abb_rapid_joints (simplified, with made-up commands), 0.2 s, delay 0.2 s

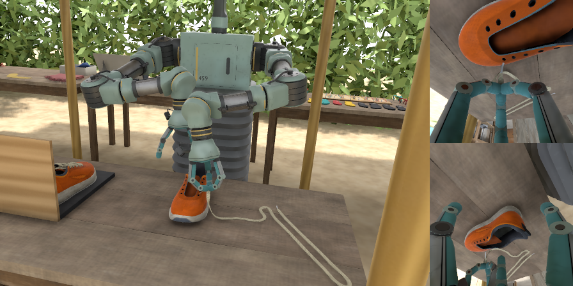R joints 70 26 -80 127 114 -122 32, 372 -58 127, 6 7 -100, -31 95 5, 142, tips 0 -82 146, 71 41 147, -71 41 146. L joints 82 12 -98 85 105 -107 113, 542 55 85, 16 19 -97, -99 -4 -17, 0, tips 0 6 135, 7 -4 134, -6 -4 135. Torso joints 392. Base. Camera 1448 172 535, -94 -11 -32, -13 99 5
T_ROB_R: MoveAbsJ [69.8,25.7,-79.6,126.9,114.0,-122.0,31.7], v10, fine, tool0;
T_ROB_R: g_MoveTo 142.1;
T_ROB_R: Set_thumb [0.0,-82.2,146.5];
T_ROB_R: Set_index [70.9,40.7,146.7];
T_ROB_R: Set_middle [-71.3,41.3,146.3];
T_ROB_L: MoveAbsJ [81.7,12.1,-98.1,85.4,104.6,-106.8,113.2], v10, fine, tool0;
T_ROB_L: g_MoveTo 0.0;
T_ROB_L: Set_thumb [0.0,5.6,134.6];
T_ROB_L: Set_index [6.8,-4.4,134.4];
T_ROB_L: Set_middle [-6.0,-4.4,134.9];
Set_torso [391.5];
Set_base [0.0,0.0,0.0];

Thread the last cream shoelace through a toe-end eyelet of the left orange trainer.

T_ROB_R: Set_thumb [0.0,-82.8,146.6];
T_ROB_R: Set_index [71.0,41.5,146.7];
T_ROB_R: Set_middle [-71.0,41.6,146.9];
T_ROB_L: MoveAbsJ [81.1,11.9,-98.3,85.5,103.9,-106.4,113.4], v20, fine, tool0;
T_ROB_L: Set_thumb [0.0,-1.5,129.8];
T_ROB_L: Set_index [-2.2,1.3,127.7];
T_ROB_L: Set_middle [2.0,1.5,128.0];
